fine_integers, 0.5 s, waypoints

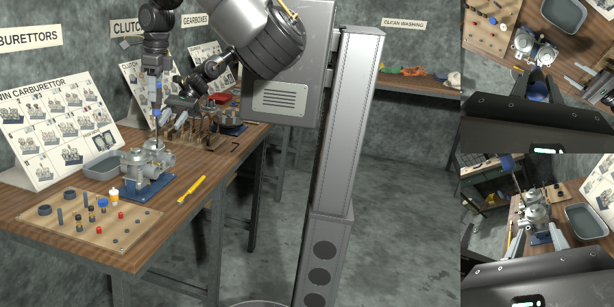R 418 -129 1008, 13 90 -42, 99 -15 0, 48. L 411 4 1137, 4 1 -100, 12 -99 0, 33. Base. Camera -19 987 1428, 18 -90 -40, -97 -23 6
41788,-12922,100762,-16583,-14230,-10496,4763,41056,362,113666,-31323,-1873,-673,3265,0,0,0

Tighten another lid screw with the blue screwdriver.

41762,-12952,100746,-16581,-14230,-10500,4763,40759,702,113734,-25138,-18417,-518,7,-7,-1,-3
